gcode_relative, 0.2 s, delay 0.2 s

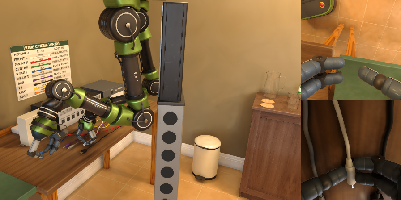R 340 -110 0, -2 14 -99, -95 29 6, 8, tips 0 -14 128, 12 12 130, -12 12 131. L 312 404 243, 12 -6 -99, 30 96 -2, 18, tips 0 18 129, 12 -17 131, -12 -17 131. Base. Camera -89 1141 726, 5 -94 -33, -100 -7 3

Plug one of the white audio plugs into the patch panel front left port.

T1 G91 G1 X6.9 Y1.8 Z21.6 A-0.2 B-0.3 C-5.6 S0.0
T1 M100 (thumb) 0.0 -4.8 5.6
T1 M100 (index) 0.0 3.0 3.0
T1 M100 (middle) 0.0 2.5 3.5
T2 G91 G1 X0.4 Y0.1 Z-0.1 A0.0 B0.0 C0.0 S17.7
